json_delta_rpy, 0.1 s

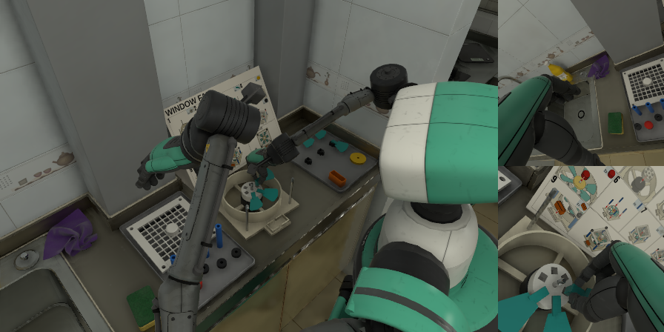R 496 -240 873, -3 -7 -100, 93 -36 0, 2, tips 15 34 124, 16 58 125, 6 45 63, -10 43 56, -22 42 51. L 424 172 1247, 0 0 -100, -100 0 0, 96, tips 15 12 123, 21 -106 124, 4 -106 125, -13 -107 122, -28 -104 102. Base. Camera 110 507 1719, 36 -64 -69, -87 -49 1

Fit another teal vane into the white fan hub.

{"right": {"position": {"x": 0.3, "y": -0.7, "z": -2.1}, "rotation": {"roll": -0.3, "pitch": -0.9, "yaw": -0.3}, "grip": 0.00}}
